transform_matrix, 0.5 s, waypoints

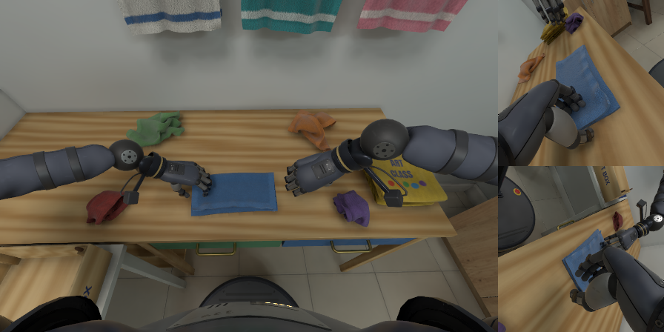R 391 -145 887, 34 1 -94, -34 93 -12, 23, tips 15 28 124, 21 66 125, 4 66 125, -12 66 122, -28 68 109. L 419 164 799, 1 -9 -100, -12 99 -9, 40, tips 15 -19 124, 21 -74 126, 4 -74 125, -13 -75 122, -28 -76 109. Base. Head 0 54. Camera 123 0 1356, 58 0 -81, 0 -100 0
right matrix: -0.877 -0.337 0.343 0.391 -0.356 0.934 0.006 -0.145 -0.323 -0.117 -0.939 0.887; gripper: 0.023; thumb: 0.015 0.028 0.124; index: 0.021 0.066 0.125; middle: 0.004 0.066 0.125; ring: -0.012 0.066 0.122; little: -0.028 0.068 0.109
left matrix: -0.993 -0.117 0.008 0.419 -0.117 0.989 -0.087 0.164 0.002 -0.087 -0.996 0.799; gripper: 0.040; thumb: 0.015 -0.019 0.124; index: 0.021 -0.074 0.126; middle: 0.004 -0.074 0.125; ring: -0.013 -0.075 0.122; little: -0.028 -0.076 0.109
base: 0.000 0.000 0.000
head: 0.001 0.949

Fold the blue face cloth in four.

right matrix: -0.877 -0.337 0.343 0.391 -0.356 0.934 0.006 -0.145 -0.323 -0.117 -0.939 0.888; thumb: 0.015 0.027 0.124; index: 0.021 0.065 0.125
left matrix: -0.993 -0.117 0.008 0.419 -0.117 0.989 -0.086 0.164 0.002 -0.087 -0.996 0.795; index: 0.021 -0.075 0.125; little: -0.028 -0.076 0.110
